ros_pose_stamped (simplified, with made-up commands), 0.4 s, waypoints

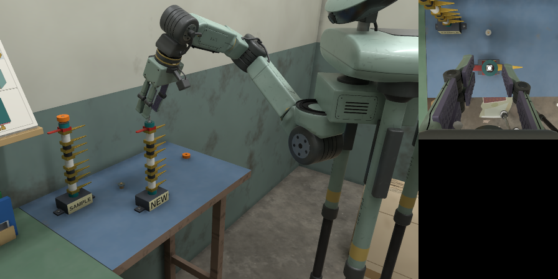R 682 10 310, 36 -23 -90, -54 -84 0, 39. Base. Camera 460 923 608, 6 -92 -39, -100 -8 3
pose: {position: {x: 0.6822, y: 0.0096, z: 0.3103}, orientation: {x: 0.937, y: -0.273, z: 0.211, w: 0.060}}
gripper: {position: 0.0386}
base: {forward: 0.0000, left: 0.0000, turn_left: 0.000}

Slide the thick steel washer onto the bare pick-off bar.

pose: {position: {x: 0.7395, y: -0.0115, z: 0.3288}, orientation: {x: 0.934, y: -0.343, z: 0.099, w: 0.035}}
base: {forward: 0.0005, left: 0.0002, turn_left: 0.000}
